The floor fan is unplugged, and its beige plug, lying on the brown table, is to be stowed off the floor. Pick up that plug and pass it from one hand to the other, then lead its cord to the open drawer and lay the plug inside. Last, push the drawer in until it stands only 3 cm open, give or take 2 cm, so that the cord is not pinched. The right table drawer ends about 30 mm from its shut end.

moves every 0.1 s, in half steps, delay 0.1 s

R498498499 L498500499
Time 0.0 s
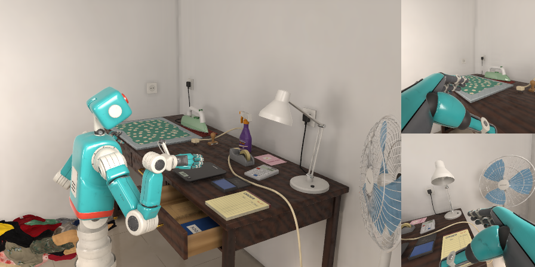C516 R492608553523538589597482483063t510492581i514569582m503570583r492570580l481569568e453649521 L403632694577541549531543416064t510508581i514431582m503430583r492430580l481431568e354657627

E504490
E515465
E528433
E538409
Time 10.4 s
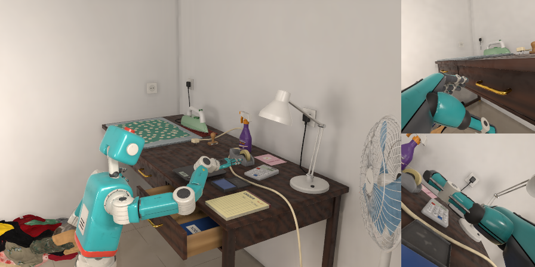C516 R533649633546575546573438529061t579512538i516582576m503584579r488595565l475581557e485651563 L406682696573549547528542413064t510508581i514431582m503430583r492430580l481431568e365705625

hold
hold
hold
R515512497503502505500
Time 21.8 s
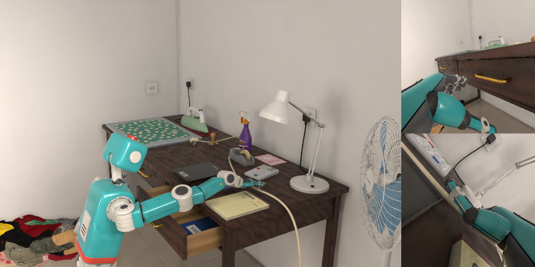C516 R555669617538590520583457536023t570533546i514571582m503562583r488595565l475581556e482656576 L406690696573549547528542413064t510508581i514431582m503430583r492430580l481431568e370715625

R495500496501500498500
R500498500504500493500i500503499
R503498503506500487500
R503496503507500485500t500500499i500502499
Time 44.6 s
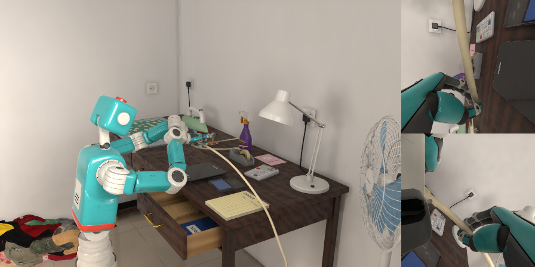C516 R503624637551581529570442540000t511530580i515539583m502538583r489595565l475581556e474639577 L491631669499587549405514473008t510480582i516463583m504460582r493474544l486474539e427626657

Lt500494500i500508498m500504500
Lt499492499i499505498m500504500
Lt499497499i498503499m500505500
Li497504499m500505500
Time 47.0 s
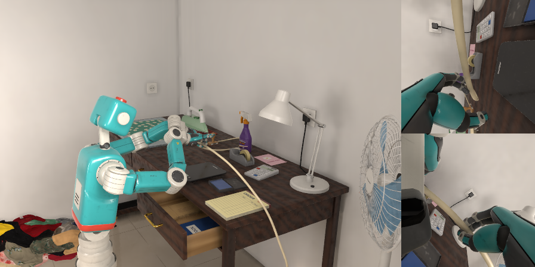C516 R503624637551581529570442540000t511530580i514540583m502537583r489595565l475581556e474638577 L491631669499587549405514473040t510492582i515437581m504447581r493473543l486474539e427626657

Li499508500m500489501
Li500510501m500489501
L497496497497500500500i500509501m501494501
L496482492491502498500i501502501m501506500
L496470486481504495500m500509500
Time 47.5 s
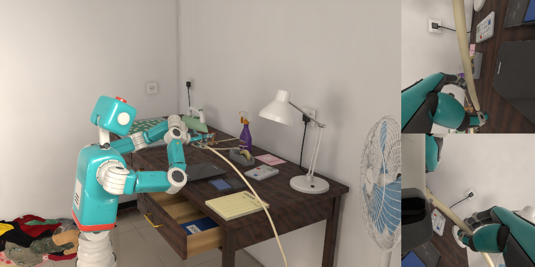C516 R503624637551581529570442540000t511530580i514539583m502538583r489595565l475581556e474639577 L491631669498588548405513473041t510492582i515447582m504437583r493473544l486474540e427626657

L495476493474504491500
L496490502469504490500
L495498506468504492500
L495498506466504490500
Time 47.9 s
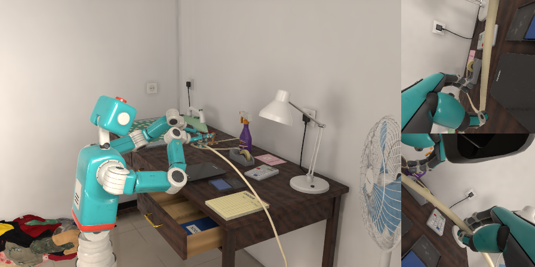C516 R503624637551581529570442540000t511530580i514539583m502538583r489595565l475581556e474639577 L491627667505595532405514473037t510492582i516447583m504445583r493473544l486474540e427624657

L494498508466504490500
L494498508466506490500
L495498506466506490500
L496498505466504490500
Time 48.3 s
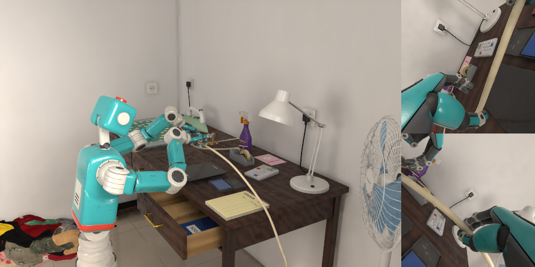C516 R503624637551581529570442540000t511530580i514539583m502538583r489595565l475581556e474639577 L491627669512599507405513473037t510492582i516446583m504446583r493473544l486474540e426625658

L496498505468504492500
L495500506468506492500
L495500506466506490500
L493500505468504492500
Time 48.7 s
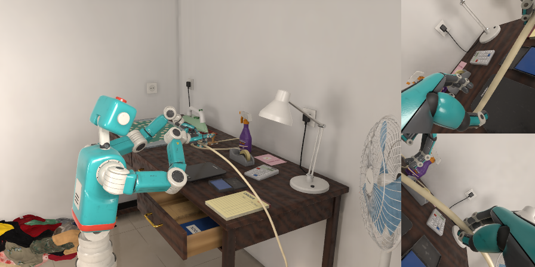C516 R503624637551581529570442540000t511530580i514539583m502538583r489595565l475581556e474639577 L491626670518597482404513473037t510492582i516446583m504446583r493473544l486474540e425625659

L494500501481502495500
hold
hold
L495498496500500500500
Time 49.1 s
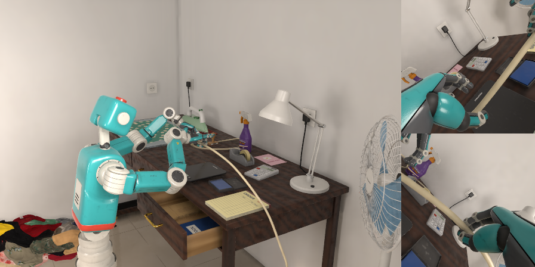C516 R503624637551581529570442540000t511530580i514539583m502538583r489595565l475581556e474639577 L491626671522592468404513473037t510492582i516446583m504446583r493473544l486474540e425625659

hold
Lt503498500i500497500
Lt520488499i501489499m500493501r500501504
Lt533473490i501476494m500476499r499495522l500501509
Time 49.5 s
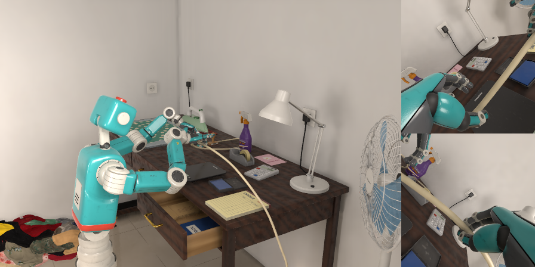C516 R503624637551581529570442540000t511530580i514539583m502538583r489595565l475581556e474639577 L491626671521592467404513474036t512491582i516445583m504445583r493474544l486474540e425625659

Lt532460479i501469488m500462491r497467535l495486526
Lt512454471i501473484m499466487r495438520l489456524
Lt493462474i501484488r496437497l486447506
Lt487479486m499493494l492463493
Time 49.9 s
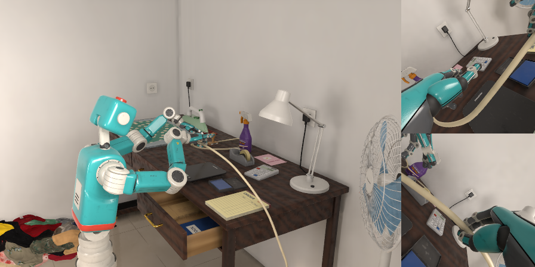C516 R503624637551581529570442540000t511530580i514539583m502538583r489595565l475581556e474639577 L491626671521592467404513474027t549445557i517411569m503406574r489429579l478447570e425625659

Lt494494496i500499499r500488490l498487492
Lt498499500i499511507m500506504r500500499
Lt502502502i498527509m500521509r501513508l501505503
Lt502503503i498533503m500535505r502529509l503517506
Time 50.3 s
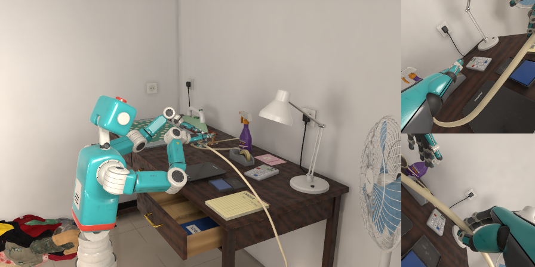C516 R503624637551581529570442540000t511530580i514539583m502538583r489595565l475581556e474639577 L491626671521592467404513474013t539433549i517414571m503406574r489407567l474424560e425625659

Lt501503503i499526496m500533498r502535503l505525502
Lt501502501i500513496r502528496l504523498
Lt502502500i500505497l502514495
Lt502501500m500502498
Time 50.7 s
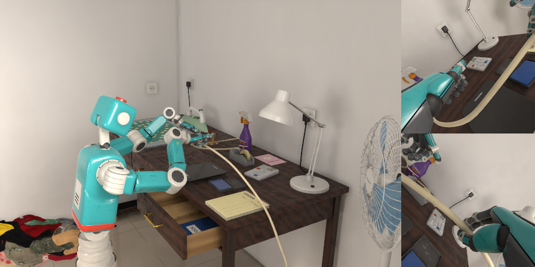C516 R503624637551581529570442540000t511530580i514539583m502538583r489595565l475581556e474639577 L491626671521592467404513474000t541436552i515446570m503443574r491446571l479451563e425625659

Lr500501499
L498508493499500502500
L503522487498502506500
L506532484498504509500
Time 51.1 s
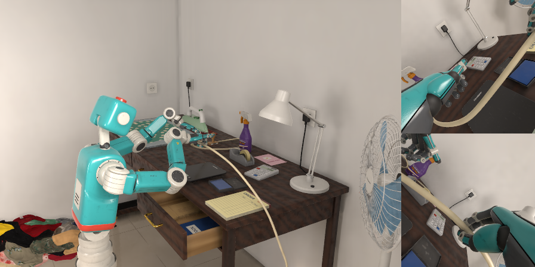C516 R503624637551581529570442540000t511530580i514539583m502538583r489595565l475581556e474639577 L491627670520592467404512474000t543436552i515447569m503444573r491448570l479454561e425625659

L504536483499504510500
L500534482498504512500
L493532481496506515500
L480522483496506515500
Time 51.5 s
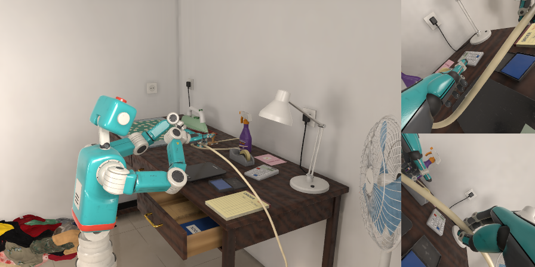C516 R503624637551581529570442540000t511530580i514539583m502538583r489595565l475581556e474639577 L492635667511593465403503477000t542436552i515447569m503444573r491448570l479454561e427627658

L466508487497506516500
L468500492498504512500
L481498495
hold
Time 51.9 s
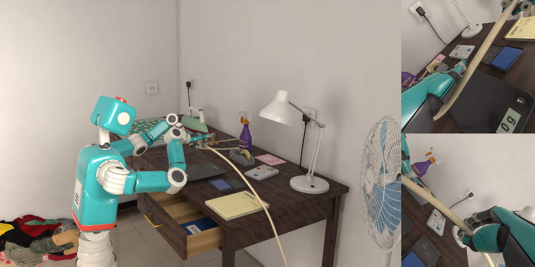C516 R503624637551581529570442540000t511530580i514539583m502538583r489595565l475581556e474639577 L487637665501593463402494480000t542436552i515447569m503444573r491448570l479454561e426629658

Ll500501499
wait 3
L495500493
hold
hold
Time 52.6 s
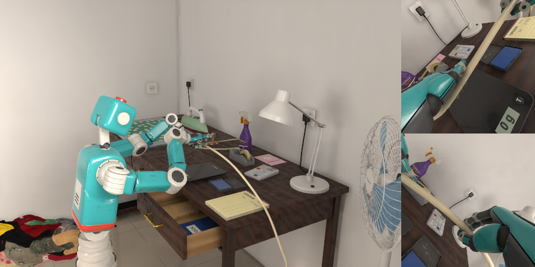C516 R503624637551581529570442540000t511530580i514539583m502538583r489595565l475581556e474639577 L487637665501593463402494480000t542436552i515447569m503444573r491448570l479455560e425630659

hold
L506498499
L516500500498500499500
L513502497490500497500
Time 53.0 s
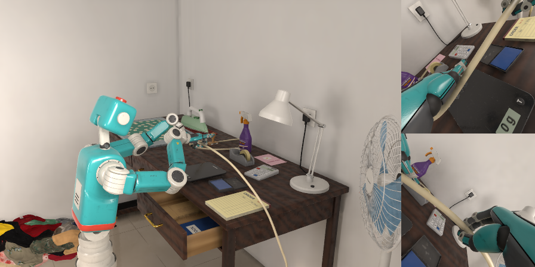C516 R503624637551581529570442540000t511530580i514539583m502538583r489595565l475581556e474639577 L488637665501593462402494480000t542436552i515447569m503444573r491448570l479455560e426629658

L504504493480498496500
L498506490475498495500
L492506488477498496500
L483502489485498496500
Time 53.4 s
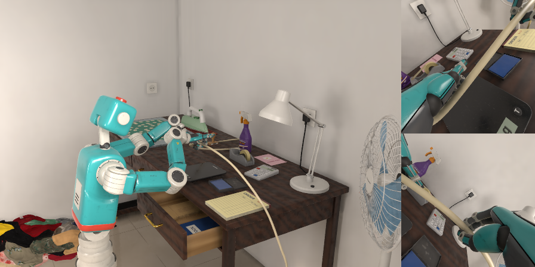C516 R503624637551581529570442540000t511530580i514539583m502538583r489595565l475581556e474639577 L490638664504586450402493480000t542436552i515447569m503444573r491448570l479455560e427628657

L476500491494500498500
L480500493
hold
hold
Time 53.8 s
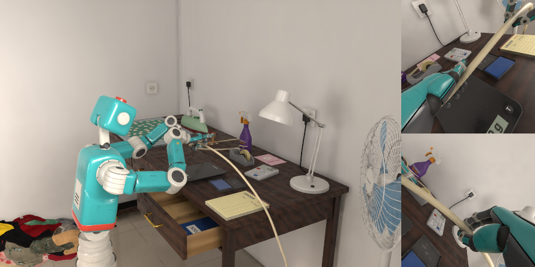C516 R503624637551581529570442540000t511530580i514539583m502538583r489595565l475581556e474639577 L487638663505584446402494480000t542436552i515447569m503444573r491448570l479455560e425632659

hold
Li500509495m500510495r500509495l501507496
hold
Li499508495m500509495r501509495l501506495
Li499507494m500508494r501507494l501505495
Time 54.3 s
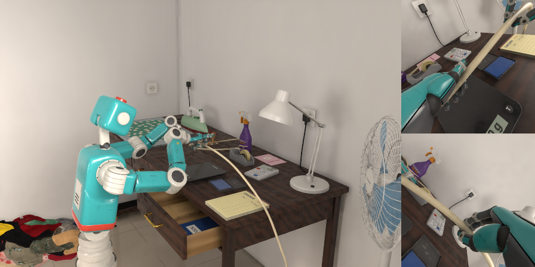C516 R503624637551581529570442540000t511530580i514539583m502538583r489595565l475581556e474639577 L487638663505584446402494480000t542436552i515455565m503453569r491456565l480461556e425632659

Li500506494m500507493r500506493l500504494
Li500505494m501506493r500505493l500504494
Li500504493m501504493r500504493l500503494
Li500504493m500504492r500504493l500503494
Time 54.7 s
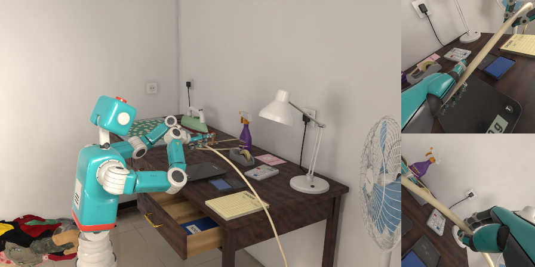C516 R503624637551581529570442540000t511530580i514539583m502538583r489595565l475581556e474639577 L487638663505584446402494480000t542436552i515462557m504461560r492464557l481467549e425632659

Li500502496m500504492r500504492l500501500
Li500499502m500505492r500504492l500499502
Lm500504492r500503492
Li500501499m500500499r500500499l500500499
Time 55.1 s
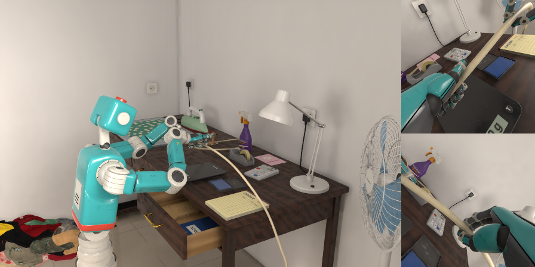C516 R503624637551581529570442540000t511530580i514539583m502538583r489595565l475581556e474639577 L487638663505584446402494481000t542436552i515464555m503467550r492469547l481468547e425632659

Li500501498m500500499r500500499
Li500501497m500500498r500500499
Li500502496l500501498
Lt500501501i500502496m500500496r500500497
Li500501496
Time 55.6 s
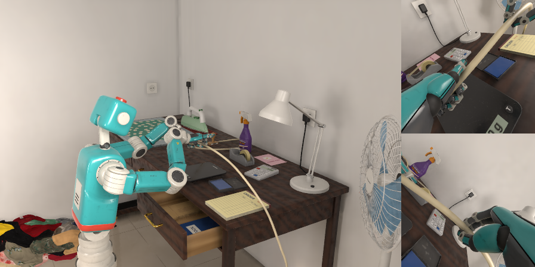C516 R503624637551581529570442540000t511530580i514539583m502538583r489595565l475581556e474639577 L487638663505584446402494481000t542436552i515464552m503468548r492470544l481468546e425632659

Li500501496m500500496r500500497l500500498
Li500501496m500500496r500500497
Li500501496m500500496r500500497
Li500501496m500500496r500499497l500500498
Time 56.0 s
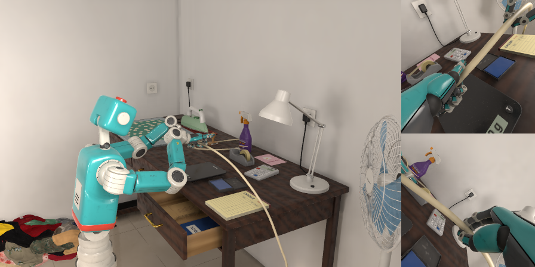C516 R503624637551581529570442540000t511530580i514539583m502538583r489595565l475581556e474639577 L487638663505584446402494481000t541436552i515466548m503468544r492470541l481469544e425632659

Li500501496m500499496r500499497
Rt499481502i499513499m501514499r502468517l504480514 Li500500496m500499496
Rt498466500i499523498m501521498r503466516l507479516 Li500500496m500499496r500499497l500500498
Rt499464498i499523498m501523498l506481512
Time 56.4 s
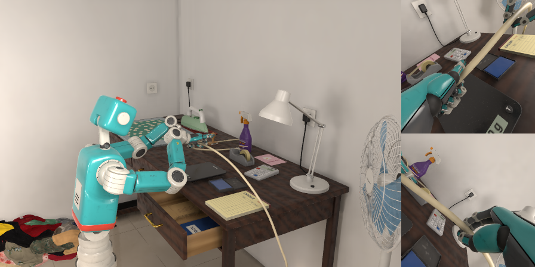C516 R503624638551581529570442540003t511527581i514541583m502540583r489589571l476577560e474639577 L487638663505584446402494481000t541436552i515467545m503468540r492470538l481469542e425632659

Rt500481498i500510500m500510500r501488501l503493504 Li500500496m500499496
Rt500500501i500500501m500501501r501495500l501497501 Lr499499497l500500498
Rt500508502i500496501 Lm500499496
Li501499497
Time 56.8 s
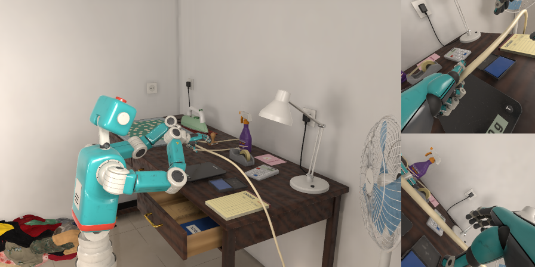C516 R503624638551581529570442540054t510496581i514560582m503560582r492560580l482560572e474638577 L487638663505584446402494480000t540435552i515468543m503469538r492470537l481470541e425633659

Rt500504500r500499500 Li501499497r500499497l500500498
Li500499497
Li500499497
Li500499497r500499497l500500498
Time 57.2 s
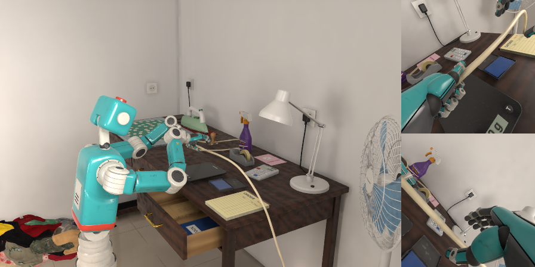C516 R503624638551581529570442540044t510504582i514558583m503558583r492558580l482559572e474638577 L487638663505584446402494481000t540435552i515468541m504470536r492471535l481472539e425632659

Li500499497
Li500499497
Li500499497r500498497l500500498
R494492495
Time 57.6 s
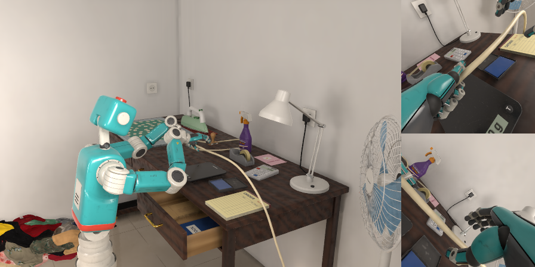C516 R503624638551581529570442540044t510504582i514558583m503558583r492558580l482559572e474638577 L487638663505584446402494481000t540435552i515469540m504470536r492471533l481473538e425632659

R485478490 Li500499497
R475462480501496498500e508478494 Ll500500499
R471452466501488498500e516468477 Li500499497r499498498l500499499
R476454457500478500500e518478466 Ll500499498
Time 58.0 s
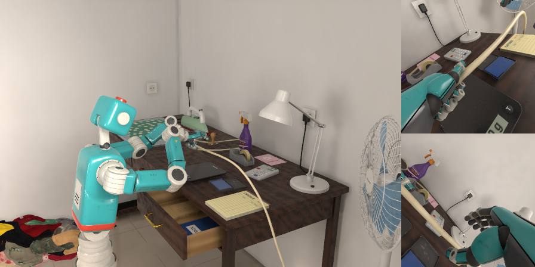C516 R500619636551581530570441541044t510504582i514558583m503558583r492558580l482559572e474636577 L487638663505584446402494481000t540435552i515469540m504470535r492472532l481474536e425633659

R483464452500470500500e517494457 Li500499497
R488472449503466500500 L497494503505496494500
R493476450503466500500 L501484514514492486500i500499497l500499499
R491478451501466498500 L502478523519490480500
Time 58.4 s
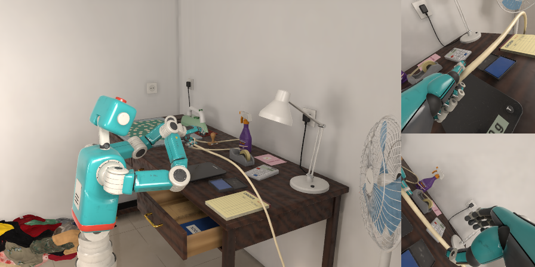C516 R496612627544581540560441554044t510504582i514558583m503558583r492558580l482559572e478633568 L487638664507584447402495479000t540435552i515469539m504470535r492472532l481474534e425633659

R491478451501466498500 L504478524522488477500l500499499
R493478452501464498500 L502478525522486477500l500499499
R493478452501464498500 L502478525520488475500
R493480452501466498500 L502478525520488475500l500499499
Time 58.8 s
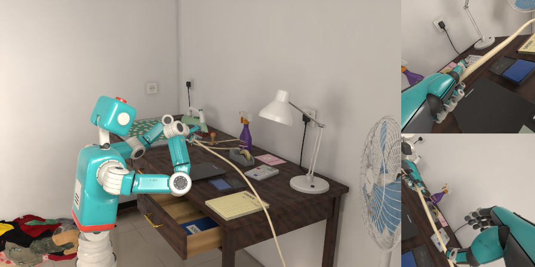C516 R495607617533580551543439567044t510504582i514558583m503558583r492558580l482559572e480634559 L489634669525589462405514472000t540436552i515469539m504471535r492472531l482475533e422634661

R492480454501466498500 L504478527520488475500
R493482465500472500500 L504476527522486477500l500499499e489502507
R494490482500486500500 L504478527522486477500
L503478528520488475500l500499499
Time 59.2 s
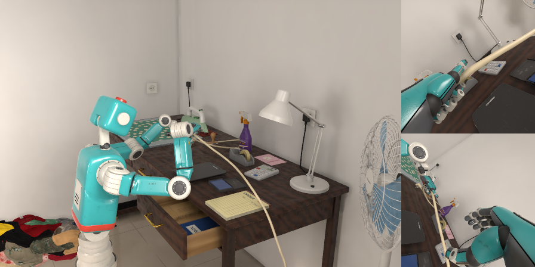C516 R493603608520579558526439574044t510504582i514558583m503558583r492558580l482559572e480634553 L492629675543588480412535468000t542437552i515469539m504471535r492472531l482475533e420636663

L503480528520488475500
L502480525520488475500
L502480525520488475500l500499499
R497498500 L501478524520488475500
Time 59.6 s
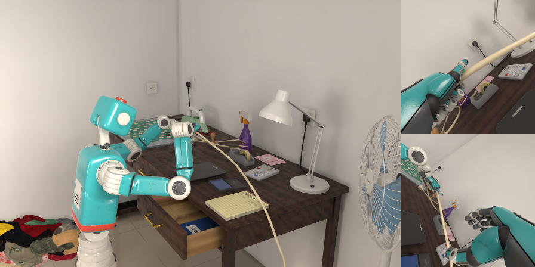C516 R493603607520579558525439575044t510504582i514558583m503558583r492558580l482559572e480634552 L494625682559581498423555468000t543437553i515469538m504471535r492472531l482475532e418638664

L498478524520488475500
L495480525520490475500
L494480523520492475500
L492482522520492473500
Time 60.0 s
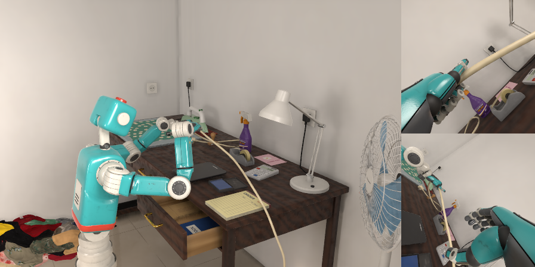C516 R493603607520579558525439575044t510504582i514558583m503558583r492558580l482559572e480634552 L494620688572568515437572472000t543438553i515469538m504471535r492472531l482475532e416640664

L491482521520492473500
L492486516515494479500
L494492508
L494496501501498498500
